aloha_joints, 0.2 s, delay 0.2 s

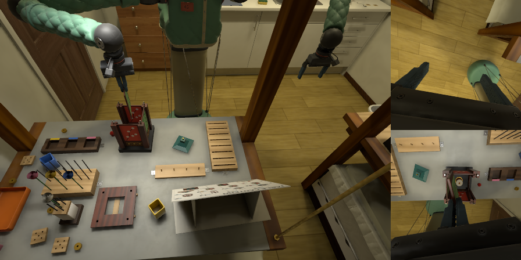R joints 89 69 -86 122 -89 92 46, 635 -350 391, 0 0 -100, 15 -99 0, 4. L joints 16 108 -39 126 92 -62 27, 478 598 283, 0 0 -100, 0 -100 0, 110. Torso joints 830. Base. Camera 1317 -161 937, -62 10 -78, 12 99 3
[0.287, 1.878, -0.682, 2.196, 1.598, -1.088, 0.472, 1.00, 1.557, 1.197, -1.505, 2.138, -1.553, 1.610, 0.794, 0.04, 0.830, 0.000, 0.000, 0.000]

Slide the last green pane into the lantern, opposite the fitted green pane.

[0.286, 1.875, -0.678, 2.193, 1.597, -1.093, 0.472, 1.00, 1.504, 1.350, -1.505, 2.166, -1.589, 1.575, 0.901, 0.00, 0.830, 0.000, 0.000, 0.000]
